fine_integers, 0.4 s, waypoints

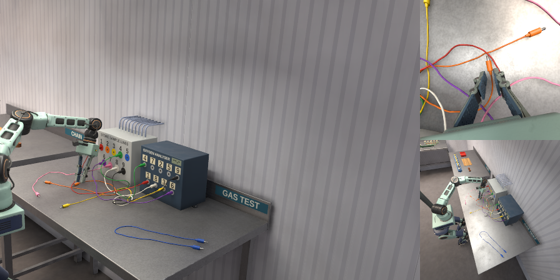R 511 193 31, -34 -11 -93, -35 94 1, 20. Base. Camera -485 -1447 741, 75 62 -24, 65 -76 8
51115,19334,3116,4939,-27351,759,1970,0,0,0

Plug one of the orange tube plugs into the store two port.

49476,18861,2480,4751,-27354,768,1966,37,-11,5
